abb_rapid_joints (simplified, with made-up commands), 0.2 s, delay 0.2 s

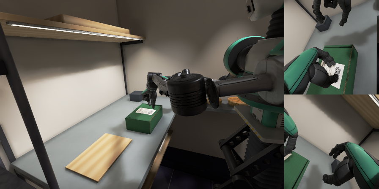R joints -6 50 0 133 4 -55 50, 498 -302 183, 57 -7 -82, 81 -11 58, 56, tips 15 11 125, 24 82 125, 7 83 125, -10 41 66, -21 39 60. L joints 81 10 -86 79 71 -53 14, 501 -149 125, 0 -1 -100, -54 84 -1, 27, tips 15 -27 124, 24 -67 125, 7 -70 126, -10 -40 66, -22 -39 59. Torso joints 356. Base. Camera 315 600 441, 30 -91 -30, -95 -29 -8
T_ROB_R: MoveAbsJ [-5.8,50.1,-0.1,132.7,4.1,-55.0,49.6], v10, fine, tool0;
T_ROB_R: g_MoveTo 56.1;
T_ROB_R: Set_thumb [14.7,11.4,124.6];
T_ROB_R: Set_index [23.6,82.3,125.2];
T_ROB_R: Set_middle [6.5,82.7,125.1];
T_ROB_R: Set_ring [-9.8,40.7,65.8];
T_ROB_R: Set_little [-21.0,39.1,59.5];
T_ROB_L: MoveAbsJ [81.0,10.1,-86.3,78.5,71.1,-52.8,13.6], v10, fine, tool0;
T_ROB_L: g_MoveTo 26.8;
T_ROB_L: Set_thumb [15.2,-26.9,124.5];
T_ROB_L: Set_index [23.6,-67.1,125.1];
T_ROB_L: Set_middle [6.7,-70.4,125.9];
T_ROB_L: Set_ring [-9.5,-40.2,66.1];
T_ROB_L: Set_little [-21.5,-39.2,59.1];
Set_torso [355.8];
Set_base [0.0,0.0,0.0];

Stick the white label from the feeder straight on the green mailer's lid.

T_ROB_R: MoveAbsJ [-6.0,50.1,0.2,132.8,4.1,-54.9,49.6], v10, fine, tool0;
T_ROB_R: g_MoveTo 55.7;
T_ROB_R: Set_thumb [14.8,11.4,124.6];
T_ROB_R: Set_index [23.5,81.8,125.1];
T_ROB_R: Set_ring [-9.9,40.8,65.3];
T_ROB_R: Set_little [-20.7,39.1,59.5];
T_ROB_L: MoveAbsJ [84.7,22.5,-84.1,88.7,70.7,-57.7,21.6], v300, fine, tool0;
T_ROB_L: g_MoveTo 56.0;
T_ROB_L: Set_thumb [15.2,-10.9,124.4];
T_ROB_L: Set_index [23.6,-82.1,125.1];
T_ROB_L: Set_middle [6.7,-82.4,124.9];
T_ROB_L: Set_ring [-9.6,-40.2,66.3];
T_ROB_L: Set_little [-21.4,-39.2,59.2];
Set_base [0.1,0.0,0.0];
